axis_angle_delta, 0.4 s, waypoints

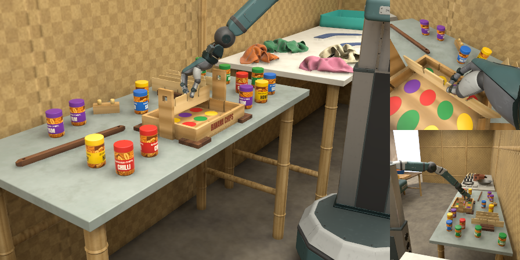R 467 -634 101, 43 10 -90, -7 -99 -14, 0, tips 17 38 125, 23 51 122, 2 51 123. Base. Camera 1841 33 572, -84 -40 -37, -42 91 -1

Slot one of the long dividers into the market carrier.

position: 0.0 0.0 -0.3; rotation: 0.22 -0.86 0.47 0.1; thumb: 0.2 2.9 -1.3; index: -0.4 -1.6 -1.0; middle: 0.3 -0.9 -0.5
base: 0.0 0.0 0.0
